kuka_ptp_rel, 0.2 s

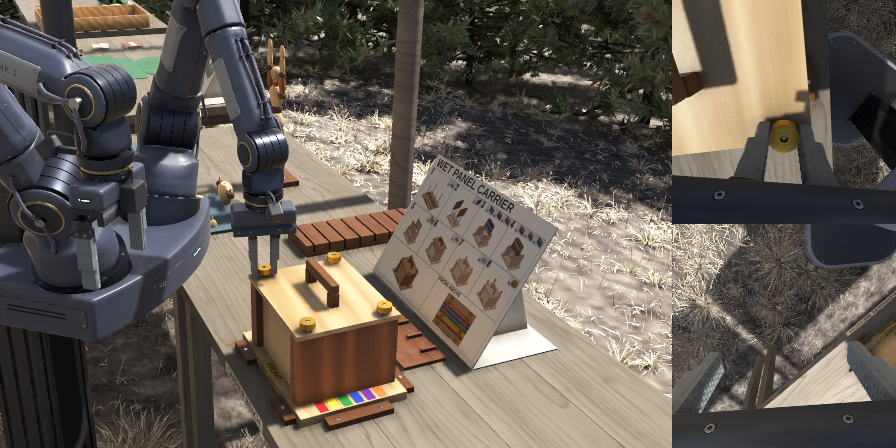R joints -15 -16 -28 115 -28 76 -7, 269 -372 1141, 0 0 -100, 0 100 0, 110. L joints -54 43 -23 118 -1 33 154, 334 9 954, -1 0 -100, -88 -47 0, 24. Torso joints 593. Base. Camera 800 -1221 1629, -24 88 -41, 96 27 2

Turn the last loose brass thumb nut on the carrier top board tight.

L: PTP_REL {A1 2.10, A2 -0.53, A3 2.69, A4 -0.06, A5 -3.62, A6 0.18, A7 -8.11}
L: GRIP(0.0)
